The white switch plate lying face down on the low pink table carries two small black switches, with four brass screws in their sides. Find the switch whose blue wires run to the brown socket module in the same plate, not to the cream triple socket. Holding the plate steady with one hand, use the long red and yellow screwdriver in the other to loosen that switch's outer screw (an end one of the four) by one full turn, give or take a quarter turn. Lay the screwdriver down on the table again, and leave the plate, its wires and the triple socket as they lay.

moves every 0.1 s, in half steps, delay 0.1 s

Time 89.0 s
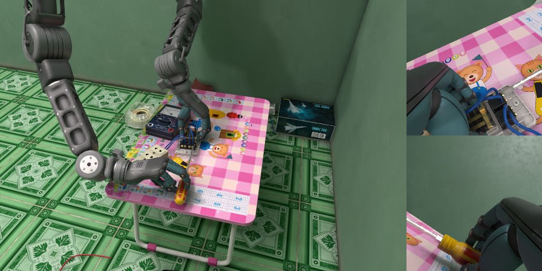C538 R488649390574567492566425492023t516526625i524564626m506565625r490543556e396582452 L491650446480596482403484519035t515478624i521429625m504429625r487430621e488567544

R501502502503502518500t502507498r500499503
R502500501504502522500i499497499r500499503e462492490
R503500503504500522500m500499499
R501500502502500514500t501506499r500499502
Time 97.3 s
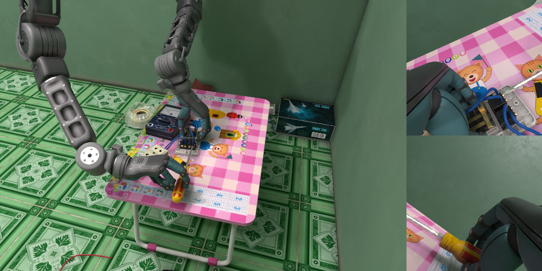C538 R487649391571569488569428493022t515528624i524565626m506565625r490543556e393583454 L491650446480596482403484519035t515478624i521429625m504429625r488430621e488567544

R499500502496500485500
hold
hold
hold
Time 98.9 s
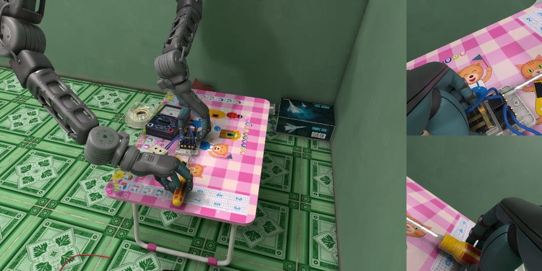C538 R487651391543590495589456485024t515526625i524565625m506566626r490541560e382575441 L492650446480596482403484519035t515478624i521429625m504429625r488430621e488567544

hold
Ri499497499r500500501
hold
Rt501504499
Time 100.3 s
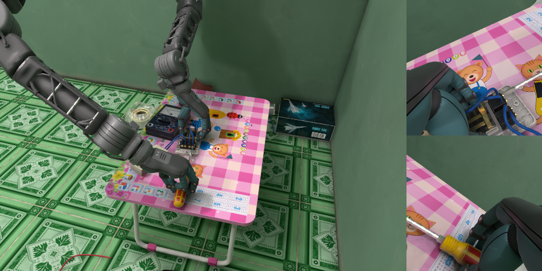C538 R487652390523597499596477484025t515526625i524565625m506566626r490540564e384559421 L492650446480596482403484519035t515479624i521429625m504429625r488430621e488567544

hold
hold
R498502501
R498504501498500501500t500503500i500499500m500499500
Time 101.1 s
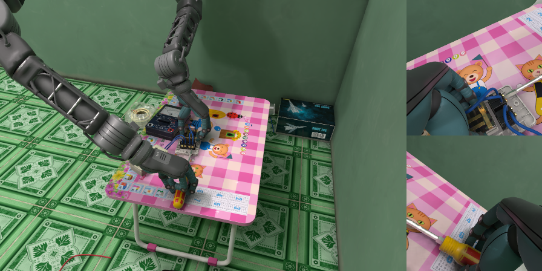C538 R487652390523597498596477485026t515525625i524565625m506566626r490540564e385558420 L491650446480596482403484519035t515478624i521429625m504429625r488430621e488567544

hold
Rt500499500r500500501
Ri500501500
Rr500500502
hold
R501500502501500502500
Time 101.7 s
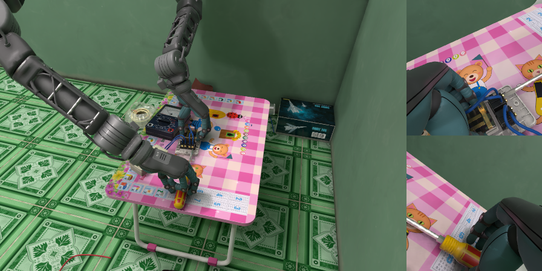C538 R487652390523597498596477485034t515522625i524570625m506571626r490540565e385558420 L491650446480596482403484519035t515478624i521429625m504429625r488430621e488567544

R502498501503500510500t500501499e514478477
R504498501505498517500e529462463
R505496496506500529500e536468467
R505498495509500541500
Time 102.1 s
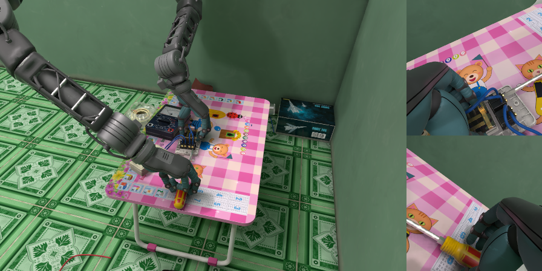C538 R488652391514599500598486485033t515523624i524570625m506571626r490540566e390552414 L491650446481596482403484519035t515478624i521429625m504429625r488430621e488567544

R507500496511502547500
R509498495511500547500
R509498495509500547500
R508500498508500545500
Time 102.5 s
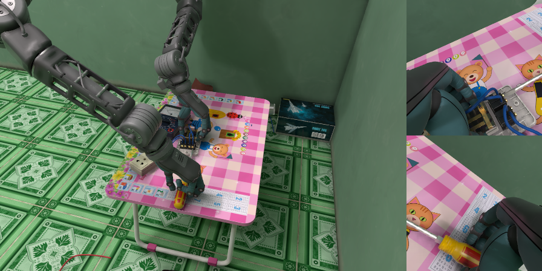C538 R488652390485599506598516485033t515523624i524570625m506571626r490540566e399552413 L491650446481596482403484519035t515478624i521429625m504429625r488430621e488567544

R504500501508500537500
R502500501505500526500
R500500500502500514500
hold
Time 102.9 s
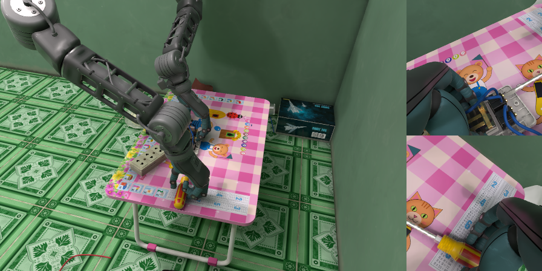C538 R488651389460591511590542486033t515523624i524570625m506571626r490540566e413553414 L492650446480596482403484519035t515478624i521429625m504429625r488430621e488567544

hold
R498502501
Rt500504500i500495500m500494499
R500502500
R504502501i500495500m500494500
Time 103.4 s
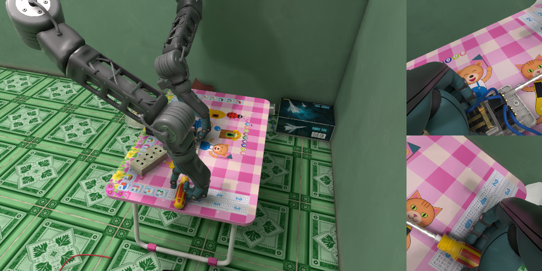C538 R488651389458590511589544486028t515525624i524568625m506568625r490540566e414553415 L491650446480596482403484519035t515478624i521429625m504429625r488430621e488567544

R504502501t500503500i500495500m500495500
Rt500503500i500495500m500495500
Rt500498500i500495500m500495500
Rt500502499i499499499m500499499
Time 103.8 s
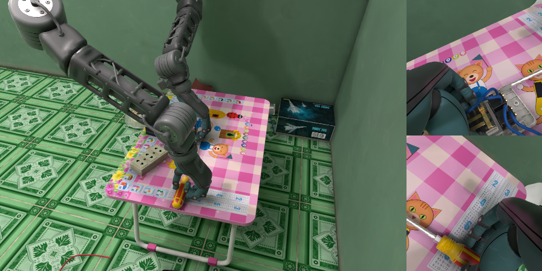C538 R489651389458590511589544486022t515526624i524563626m506563626r490540566e415554415 L491650446480596482403484519035t515478624i521429625m504429625r488430621e488567544

Rt501508498i499498499m500498498r500500498
R496498501500498494500r500500497
R492494500500498485500t501508499
R489494499498496480500i500497499r500500497
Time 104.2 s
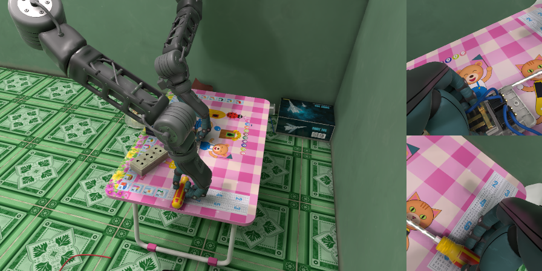C538 R489651389459591511590542487020t515527624i524562625m506562625r490540564e414553415 L492650446480596482403484519035t515479624i521429625m504429625r488430621e488567544

R489494499497494476500t500505499m500497499r500500497
R492496500498494478500i499496499
R492500500499494482500r500501498
R496502501499496488500t500504499m500498500
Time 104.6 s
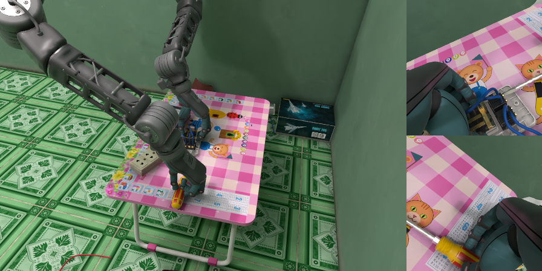C538 R488650389475596508596526490016t515530624i524561625m506560624r490541561e403553413 L491650446480596482403484519035t515478624i521429625m504429625r488430621e488567544

hold
hold
R492502502498500486500t499505499
R487500504496500470500
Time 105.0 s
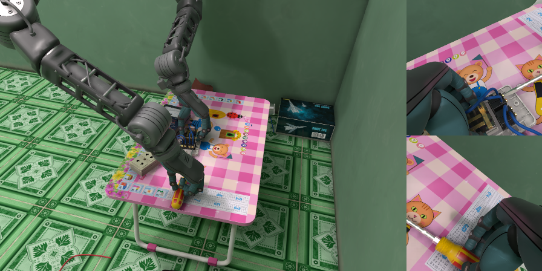C538 R488650389480598507597521491015t515530623i523560625m506560625r490541560e400552413 L492650446480596482403484519035t515479624i521429625m504429625r488430621e488567544

R481502505494500464500i500498500m500498500
R482502503495500466500t500502500i500499500
R488504501496500478500t500501500m500499500
R494504502t500499500i500501500m500501500
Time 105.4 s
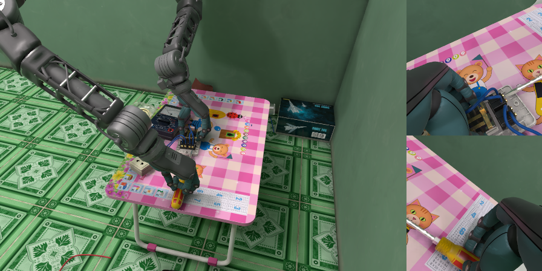C538 R487649389502600504600499491013t515532623i523559625m507560625r490541560e391552414 L492650446480596482403484519035t515478624i521429625m504429625r488430621e488567544

R499504502499500498500t500497500i500504500m500503500
Rt500494500i500506500m500506500
Rt500489501i500511500m500511500r500499503
Rt500490501r500499504
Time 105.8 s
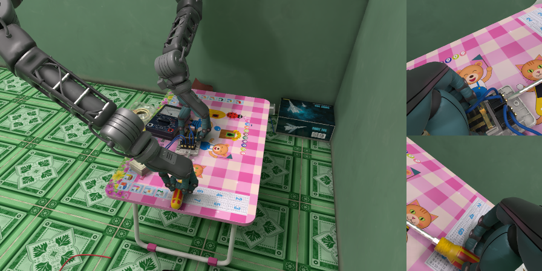C538 R486650389506600503599495491019t515529623i523563625m507563625r490541560e390553414 L492650446481596482403484519035t515478624i521429625m504429625r488430621e488567544

Rt500496500r500499505
hold
Rt500501500m500501500r500500502
Rr500500501
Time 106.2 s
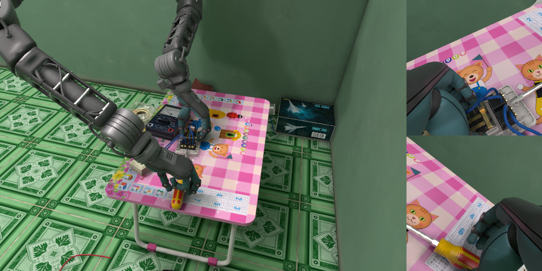C538 R486650389506600503599495491036t515521624i523572625m507572625r490540565e390553414 L492650446481596482403484519035t515478624i521429625m504429625r488430621e488567544

hold
R498500501501500502500
R501502502503502510500
R501506502505506517500
R502508501505510526500
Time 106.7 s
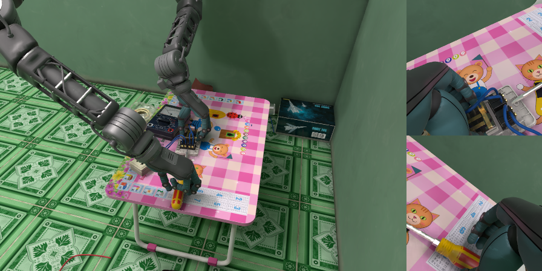C538 R486650389501600504599499490036t515521624i523572625m507572625r490540566e391552414 L492650446481596482403484519035t515478624i521429625m504429625r488430621e488567544

R502510499506510529500
R501510498506508528500
R500510500504506522500
R498506501501504512500
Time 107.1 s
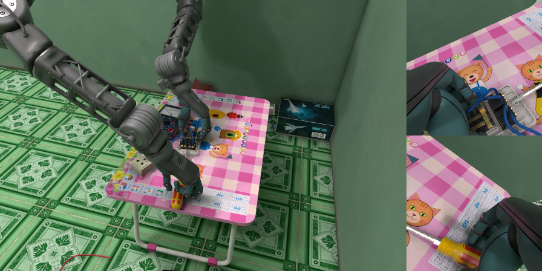C538 R486652389481598509596521483036t515521624i523572625m507572625r490540566e400553413 L492650446481596482403484519035t515478624i521429625m504429625r488430621e488567544

hold
hold
hold
R500502500500494500500
R500502500500490500500t500504500i501497500m500495500
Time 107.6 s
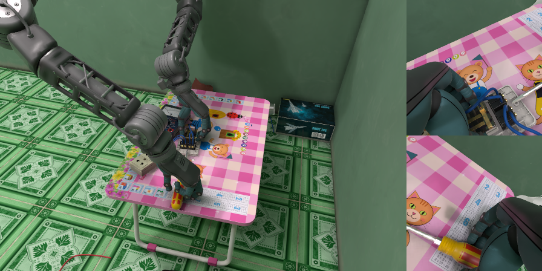C538 R486652389479597509596522482036t515521624i523572625m507572625r490540566e400553413 L492650446481596482403484519035t515478624i521429625m504429625r488430621e488567544

R502502499499490498500
R500502500499490498500t500504500i500496500m500495500
Rt500504500i500496500m500495500
R498500501m500495500
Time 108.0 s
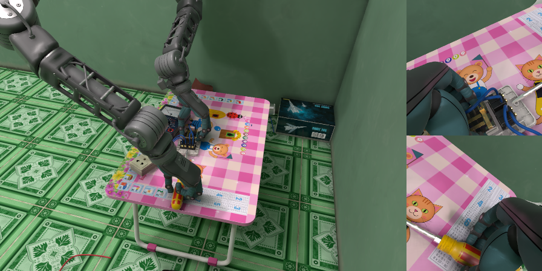C538 R486653388479598508597521489028t515525624i524569625m507568625r490540566e401554414 L492650446481596482403484519035t515478624i521429625m504429625r488430621e488567544

Rt500499500i500496500m499500500
Rm500501500
Ri500496500
Rt500507499i499500500m500496499
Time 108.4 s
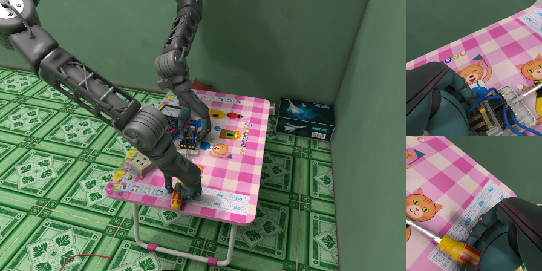C538 R486653388479598507597521490026t515524624i524565625m506566626r490540566e401554414 L492650446481596482403484519035t515478624i521429625m504429625r488430621e488567544

R498500501501500502500t501513497i499498499m500493498r500500498
R498496501502502506500t501517496i499496498m499492497r500500497
R500494500503504510500t501514496i499494498
R502492501504506515500t501513497i499493498m500492497r500500497
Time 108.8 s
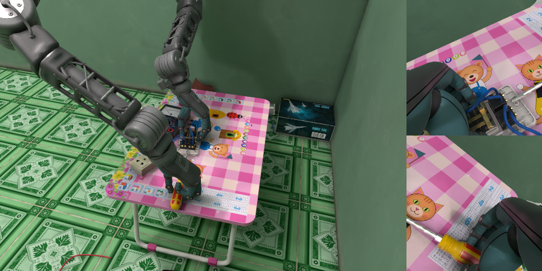C538 R486652388478597508597523490023t515527624i523565625m506565625r490540564e402554414 L492650446481596482403484519035t515478624i521429625m504429625r488430621e488567544

R504494501504506522500m500492497r500500497
R509498502503506524500
R509498502503504524500t500513497r500501497
R507498504502502520500
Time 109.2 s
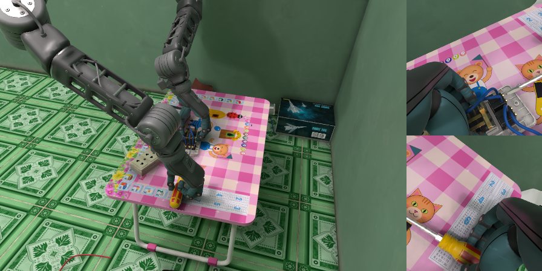C538 R487651388465593511592537486023t516527624i523565625m506565625r490540560e408553414 L492650446481596482403484519035t515478624i521429625m504429625r488430621e488567544

R505500503500502515500
R501500502500502508500r500501498
hold
hold
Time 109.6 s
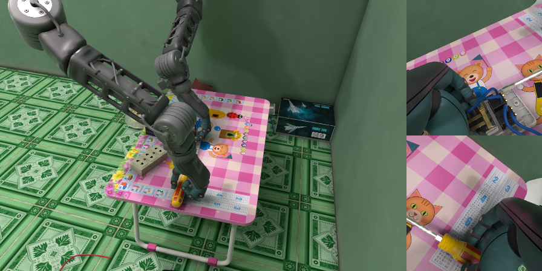C538 R488651389455588513587547485023t515527624i523565625m506565625r490541558e415554415 L492650446481596482403484519035t515478624i521429625m504429625r488430621e488567544

Rr500501499
hold
R499502504498496501500
R500504506498492499500 Lt504463486i499521494m501508499
hold
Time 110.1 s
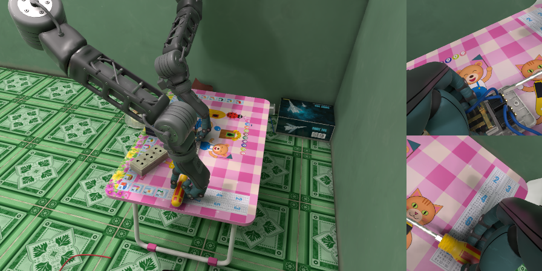C538 R488651389454588511587547486023t515527624i523565625m506565625r490543556e415554415 L492650446481596482403484519035t515478624i521429625m504429625r488430621e488567544

hold
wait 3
R498500499
hold
hold
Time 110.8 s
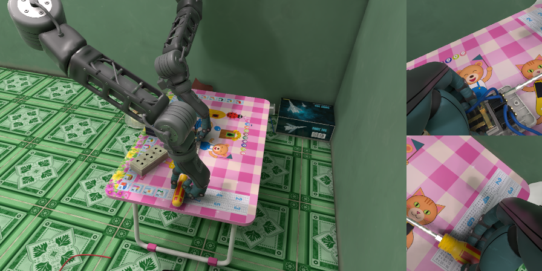C538 R487651389455589510588546488023t515527624i523565625m506565625r490543556e415554415 L492650446481596482403484519035t515478624i521429625m505429625r488430621e488567544

hold
hold
hold
R501498502
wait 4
R499502502
hold
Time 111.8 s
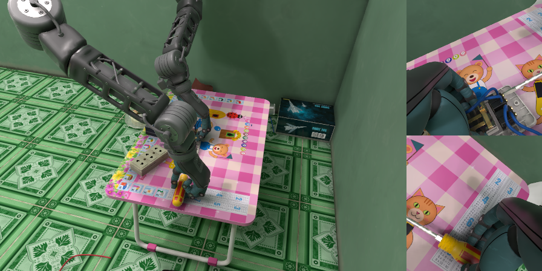C538 R488651389455589510588546488023t515527624i523565625m506565625r490543556e415554415 L492650446481596482403484519035t515478624i521429625m505429625r488430621e488567544

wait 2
R499500502
Rt499513497
R499500502
R499500502
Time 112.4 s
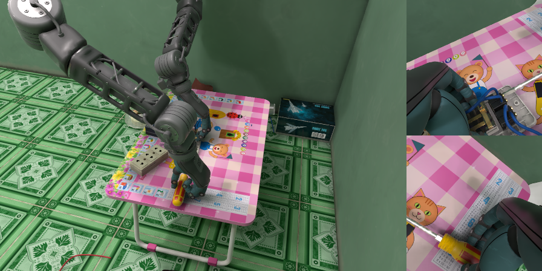C538 R488651390455589510588546488023t515527624i523565625m506565625r490543556e415554415 L492650446481596482403484519035t515478624i521429625m505429625r488430621e488567544

hold
hold
R499500502498500494500e490494493
R497500503498500486500
R494498502499498473500
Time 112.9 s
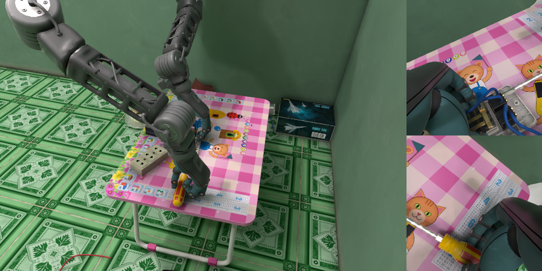C538 R488651390459591510590542487023t515527624i523565625m506565625r490543556e412553414 L492650446481596482403484519035t515479624i521429625m505429625r488430621e488567544

R492500502499498465500
R492500502498500461500
R492502502497500459500
R492502502497500459500
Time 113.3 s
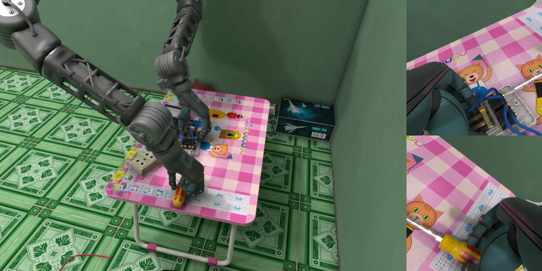C538 R488651390481598508597520487023t514527624i523565625m506565625r490543556e402553413 L492650446481596482403484519035t515479624i521429625m505429625r488430621e488567544

R491502505497500459500
R492502502497500459500
R493504504498500461500
R495504504498500469500
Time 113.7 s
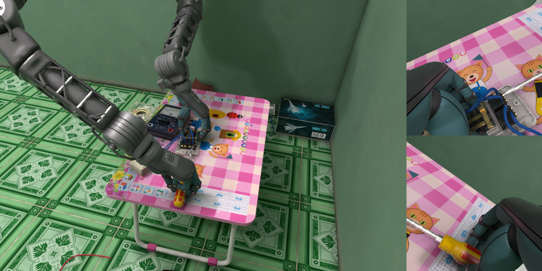C538 R488652390511599506599490487023t514527624i523565625m506565625r490543556e391554415 L492650446481596482403484519035t515478624i521429625m505429625r488430621e488567545

R494502502497500480500
R496502501497500490500
R498502501
hold
